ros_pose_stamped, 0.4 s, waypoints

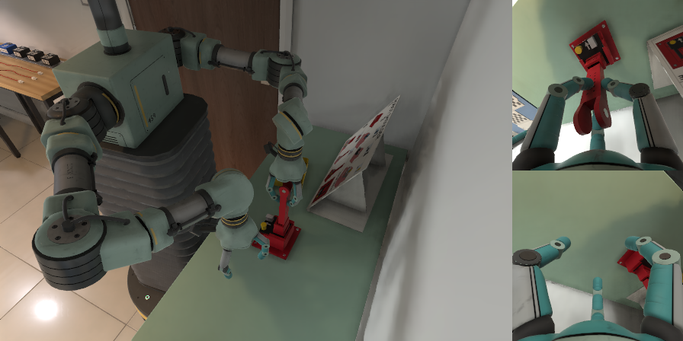R 439 -266 159, 0 0 -100, 14 99 0, 89, tips 0 -52 147, 46 26 147, -46 26 147. L 501 -68 184, -1 -9 -100, 13 99 -9, 17, tips 0 15 146, 13 -8 146, -16 -9 146. Base. Camera 639 -656 860, -26 68 -69, 94 33 -3
right_pose: {position: {x: 0.4391, y: -0.2656, z: 0.1589}, orientation: {x: 0.072, y: 0.997, z: 0.001, w: 0.002}}
right_gripper: {position: 0.0893}
right_thumb: {thumb_x: 0.0000, thumb_y: -0.0524, thumb_z: 0.1468}
right_index: {index_x: 0.0456, index_y: 0.0265, index_z: 0.1466}
right_middle: {middle_x: -0.0458, middle_y: 0.0264, middle_z: 0.1468}
left_pose: {position: {x: 0.5010, y: -0.0683, z: 0.1837}, orientation: {x: -0.064, y: -0.997, z: 0.043, w: 0.004}}
left_gripper: {position: 0.0168}
left_thumb: {thumb_x: 0.0000, thumb_y: 0.0153, thumb_z: 0.1464}
left_index: {index_x: 0.0134, index_y: -0.0081, index_z: 0.1465}
left_middle: {middle_x: -0.0160, middle_y: -0.0089, middle_z: 0.1460}
base: {forward: 0.0000, left: 0.0000, turn_left: 0.000}

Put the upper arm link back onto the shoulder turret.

right_pose: {position: {x: 0.4392, y: -0.2657, z: 0.1589}, orientation: {x: 0.072, y: 0.997, z: 0.001, w: 0.002}}
right_gripper: {position: 0.0899}
right_thumb: {thumb_x: 0.0000, thumb_y: -0.0525, thumb_z: 0.1468}
right_index: {index_x: 0.0459, index_y: 0.0268, index_z: 0.1467}
right_middle: {middle_x: -0.0461, middle_y: 0.0268, middle_z: 0.1468}
left_pose: {position: {x: 0.4970, y: -0.0659, z: 0.1824}, orientation: {x: -0.072, y: -0.996, z: 0.054, w: -0.001}}
left_gripper: {position: 0.0020}
left_thumb: {thumb_x: 0.0000, thumb_y: 0.0099, thumb_z: 0.1437}
left_index: {index_x: 0.0038, index_y: -0.0037, index_z: 0.1416}
left_middle: {middle_x: -0.0068, middle_y: -0.0040, middle_z: 0.1413}
base: {forward: 0.0001, left: 0.0001, turn_left: 0.000}
